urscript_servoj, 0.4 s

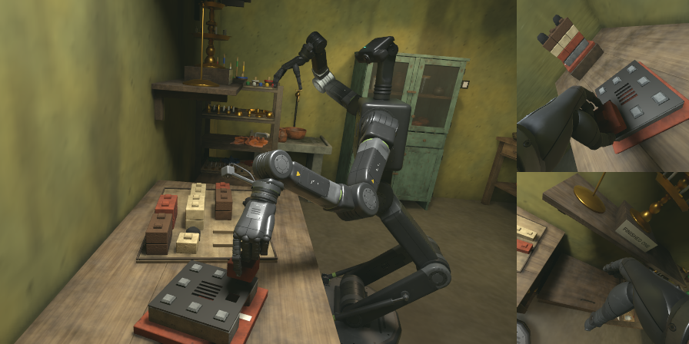R joints 118 42 -63 109 -92 111 -115, 405 -162 1241, 0 0 -100, 100 0 0, 96, tips 15 -12 123, 21 106 124, 4 106 125, -13 107 122, -28 104 102. L joints 19 56 33 72 10 -90 42, 326 782 912, 0 0 -100, -8 -100 0, 34, tips 15 -12 124, 15 -78 125, 6 -45 62, -11 -43 56, -22 -42 51. Torso joints 272. Base. Camera 184 1391 1324, 19 -93 -31, -97 -23 8
servoj([2.0641, 0.7268, -1.0965, 1.9070, -1.6131, 1.9361, -2.0057]) # right
rq_move(0) # right
set_thumb([0.015, -0.012, 0.123]) # right
set_index([0.021, 0.106, 0.124]) # right
set_middle([0.004, 0.106, 0.125]) # right
set_ring([-0.013, 0.107, 0.122]) # right
set_little([-0.028, 0.104, 0.102]) # right
servoj([0.3238, 0.9695, 0.5696, 1.2626, 0.1701, -1.5699, 0.7266]) # left
rq_move(165) # left
set_thumb([0.015, -0.012, 0.124]) # left
set_index([0.015, -0.078, 0.125]) # left
set_middle([0.006, -0.045, 0.062]) # left
set_ring([-0.011, -0.043, 0.056]) # left
set_little([-0.022, -0.042, 0.051]) # left
set_torso([0.272])
set_base([0.000, 0.000, 0.0000])

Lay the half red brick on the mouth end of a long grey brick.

servoj([2.0672, 0.7261, -1.0952, 1.9047, -1.6117, 1.9380, -2.0069]) # right
servoj([0.2890, 0.9546, 0.5757, 1.2532, 0.1850, -1.5284, 0.7495]) # left
rq_move(205) # left
set_thumb([0.017, -0.038, 0.119]) # left
set_index([0.018, -0.053, 0.119]) # left
set_torso([0.271])
